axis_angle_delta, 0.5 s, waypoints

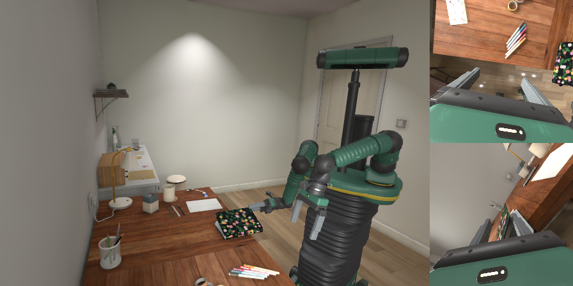R 513 -288 77, 94 -35 0, -24 -66 -71, 54. L 660 112 212, 22 -10 -97, -42 -91 0, 110. Base. Camera 1472 509 724, -64 -73 -22, -76 65 2

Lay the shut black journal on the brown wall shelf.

right position: -1.3 -3.5 -3.9; rotation: 0.96 -0.29 0.03 4.4; gripper: 5.8
left position: 0.0 0.1 0.0; rotation: -0.43 0.08 0.90 0.8
base: -0.1 0.0 0.0
